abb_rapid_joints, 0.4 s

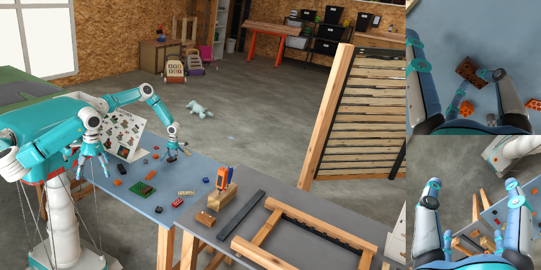R joints 96 45 -51 87 102 -115 -23, 458 -155 422, 0 0 -100, 0 100 0, 126, tips 0 -73 123, 72 0 123, 0 72 123, -72 0 123. L joints 55 96 -103 85 -67 41 -27, 306 646 30, 1 -1 -100, 97 -26 1, 20, tips 0 15 123, 96 0 109, 0 -18 124, -94 0 110. Torso joints 432. Base. Camera 1265 -874 1129, -39 80 -45, 87 48 10
T_ROB_R: MoveAbsJ [96.4,45.2,-51.5,87.2,101.9,-115.3,-22.9], vmax, fine, tool0;
T_ROB_R: g_MoveTo 126.1;
T_ROB_R: Set_thumb [0.0,-72.6,123.2];
T_ROB_R: Set_index [72.4,0.0,123.3];
T_ROB_R: Set_middle [0.0,72.4,123.3];
T_ROB_R: Set_ring [-72.4,0.0,123.3];
T_ROB_L: MoveAbsJ [55.2,96.1,-102.7,84.7,-66.8,40.9,-26.7], vmax, fine, tool0;
T_ROB_L: g_MoveTo 19.8;
T_ROB_L: Set_thumb [0.0,15.4,123.2];
T_ROB_L: Set_index [96.3,0.0,108.5];
T_ROB_L: Set_middle [0.0,-17.7,123.7];
T_ROB_L: Set_ring [-94.1,0.0,110.5];
Set_torso [432.3];
Set_base [0.0,0.0,0.0];

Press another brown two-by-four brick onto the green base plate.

T_ROB_R: MoveAbsJ [96.4,45.1,-51.5,87.2,101.9,-115.3,-22.9], vmax, fine, tool0;
T_ROB_L: MoveAbsJ [55.3,96.3,-102.7,84.8,-66.9,41.2,-26.7], vmax, fine, tool0;
T_ROB_L: g_MoveTo 3.3;
T_ROB_L: Set_thumb [0.0,8.8,119.3];
T_ROB_L: Set_index [90.8,0.0,112.9];
T_ROB_L: Set_middle [0.0,-3.3,117.1];
T_ROB_L: Set_ring [-90.0,0.0,113.6];
Set_base [-0.1,0.0,0.0];
